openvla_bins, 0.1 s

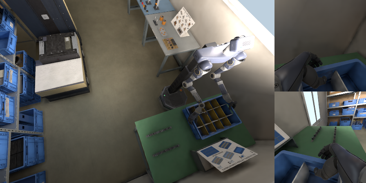R 679 380 1422, 17 88 44, -94 28 -19, 39, tips 15 20 124, 21 74 125, 4 74 125, -12 75 121, -28 76 109. L 1230 220 1537, 16 89 43, -94 27 -20, 39, tips 15 -20 124, 21 -74 125, 4 -74 125, -12 -74 122, -28 -77 109. Base. Camera 2326, 8 -39 -92

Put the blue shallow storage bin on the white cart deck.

128 128 128 128 128 128 80 128 129 128 128 127 128 128 127 128 128 127 128 128 128 128 128 128 128 128 128 128 79 128 127 128 128 128 128 128 128 128 128 129 128 128 129 128 128 128 128
